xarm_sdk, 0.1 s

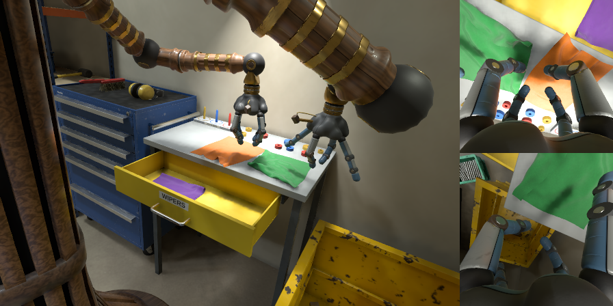R 707 -276 948, 1 5 -100, 100 -9 0, 34, tips 0 -28 177, 138 0 165, 0 26 176, -139 0 163. L 650 0 954, 0 -6 -100, -99 16 -1, 50, tips 0 35 179, 42 0 179, 0 -35 179, -43 0 179. Base. Camera -140 -637 1342, 67 62 -41, 70 -71 8
right.set_servo_cartesian([706.6, -276.0, 947.6, 179.8, -2.7, 84.9])
right.set_gripper_position(150)
right.move_thumb(0.0, -28.4, 176.5)
right.move_index(137.6, 0.1, 164.8)
right.move_middle(-0.1, 25.6, 175.8)
right.move_ring(-139.0, -0.1, 163.4)
left.set_servo_cartesian([650.0, -0.2, 954.2, -179.7, -3.2, -99.5])
left.set_gripper_position(217)
left.move_thumb(0.0, 34.5, 179.0)
left.move_index(42.4, -0.1, 178.7)
left.move_middle(0.1, -34.8, 178.9)
left.move_ring(-42.5, -0.3, 179.4)
base.move(0.0, 0.0, 0.0)

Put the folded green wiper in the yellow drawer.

right.set_servo_cartesian([708.3, -264.9, 942.4, 180.0, -2.3, 88.4])
right.set_gripper_position(164)
right.move_thumb(0.0, -31.4, 178.5)
right.move_index(145.6, 0.2, 157.8)
right.move_middle(-0.2, 30.6, 178.8)
right.move_ring(-146.0, -0.1, 157.5)
left.set_servo_cartesian([650.0, -0.2, 954.1, -179.7, -3.2, -99.5])
left.move_thumb(0.0, 34.8, 179.0)
left.move_index(43.3, -0.1, 179.4)
left.move_middle(0.1, -35.1, 178.5)
left.move_ring(-42.7, -0.3, 179.3)
